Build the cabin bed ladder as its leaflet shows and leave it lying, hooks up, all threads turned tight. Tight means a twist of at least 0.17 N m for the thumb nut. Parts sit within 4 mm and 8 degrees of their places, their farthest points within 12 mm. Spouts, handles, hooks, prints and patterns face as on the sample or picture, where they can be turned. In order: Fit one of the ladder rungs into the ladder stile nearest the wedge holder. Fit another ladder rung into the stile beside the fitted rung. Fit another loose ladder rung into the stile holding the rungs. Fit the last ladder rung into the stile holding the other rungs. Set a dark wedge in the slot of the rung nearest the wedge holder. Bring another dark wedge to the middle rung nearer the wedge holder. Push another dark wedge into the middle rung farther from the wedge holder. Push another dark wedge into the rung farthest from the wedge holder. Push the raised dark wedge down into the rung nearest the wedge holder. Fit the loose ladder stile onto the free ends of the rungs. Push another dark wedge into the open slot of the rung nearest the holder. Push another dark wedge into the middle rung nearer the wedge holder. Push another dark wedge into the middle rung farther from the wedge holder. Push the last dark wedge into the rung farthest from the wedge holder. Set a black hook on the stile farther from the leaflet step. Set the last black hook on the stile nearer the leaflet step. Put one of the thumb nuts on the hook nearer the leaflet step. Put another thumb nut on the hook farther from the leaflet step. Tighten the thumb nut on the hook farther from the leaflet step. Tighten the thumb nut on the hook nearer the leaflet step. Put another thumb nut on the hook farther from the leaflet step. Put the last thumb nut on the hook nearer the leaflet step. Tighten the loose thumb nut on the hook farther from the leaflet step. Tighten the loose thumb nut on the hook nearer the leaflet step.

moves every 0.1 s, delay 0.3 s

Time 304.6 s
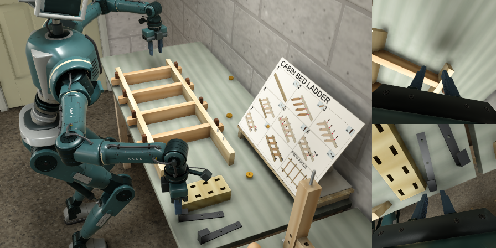C537 R493727440500600500515500401031e420680455 L462717671501600499583500556039e397669709

R499521501500501500500e498505500 Le499496500
R499523500
R500519500
R500511500
hold
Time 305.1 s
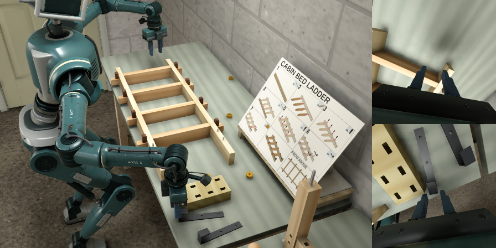C537 R493733441500600500514500401031e419681455 L463716671501600499583500556039e397668709

hold
R500500500500500500469
hold
hold
hold
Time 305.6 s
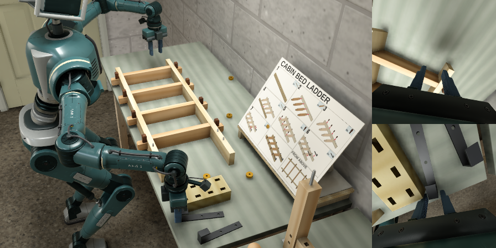C537 R493737441500600500514500401031e419681455 L462717671501600499583500556039e397668709

hold
hold
R500489500
R500477500
R500465500
